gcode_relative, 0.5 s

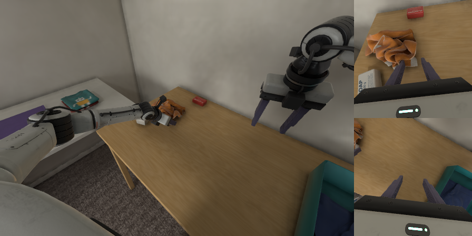R 568 -81 1029, 20 0 -98, 2 -100 0, 71. L 685 345 780, 67 -6 -74, -14 -99 -5, 57. Base. Head 26 41. Camera 146 37 1345, 68 33 -66, 44 -90 0

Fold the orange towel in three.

T2 G91 G1 X4.9 Y-0.8 Z-6.1
